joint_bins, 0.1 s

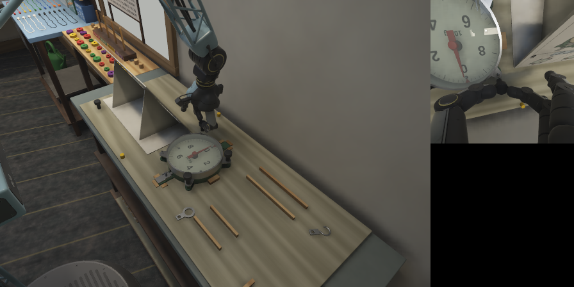R joints 8 47 11 104 2 28 -82, 723 49 94, 3 16 -99, 17 97 16, 18, tips 0 -23 159, 30 95 176, 0 19 160, -30 95 177. Torso joints 633. Camera 268 -573 722, 46 56 -69, 78 -63 1

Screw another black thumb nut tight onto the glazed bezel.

130 128 130 131 129 125 126 6 128 128 128 128 128 128 128 128 128 128 128 128 128
